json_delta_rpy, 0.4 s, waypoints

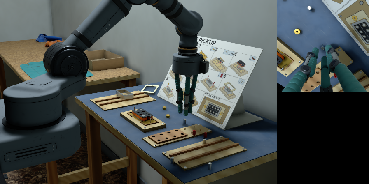R 593 93 53, -1 0 -100, 100 0 -1, 21. Base. Camera -104 -839 493, 46 83 -31, 88 -48 -1

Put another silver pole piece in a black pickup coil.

{"arm": {"position": {"x": 0.1, "y": -0.1, "z": -28.6}, "rotation": {"roll": 0.0, "pitch": -0.3, "yaw": -0.5}}, "base": {"forward": 0.0, "left": 0.1, "turn_left": 0.0}}
